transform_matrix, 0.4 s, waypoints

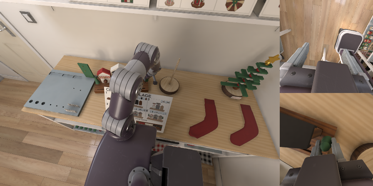R -1 -658 99, 26 -28 -93, -75 -66 -1, 30. L 299 453 209, 0 0 -100, 0 -100 0, 94. Base. Head -80 59. Camera -48 -68 833, 9 -51 -86, -98 -17 0
right matrix: 0.611 -0.749 0.256 -0.001 -0.695 -0.663 -0.278 -0.658 0.378 -0.008 -0.926 0.099; gripper: 0.030
left matrix: 1.000 0.000 -0.001 0.299 0.000 -1.000 -0.001 0.453 -0.001 0.001 -1.000 0.209; gripper: 0.094
base: 0.000 0.000 0.000
head: -1.396 1.029

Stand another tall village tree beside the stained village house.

right matrix: 0.600 -0.748 0.283 0.003 -0.710 -0.661 -0.243 -0.658 0.369 -0.055 -0.928 0.090; gripper: 0.026
left matrix: 1.000 0.000 -0.002 0.299 0.000 -1.000 -0.001 0.453 -0.002 0.001 -1.000 0.209
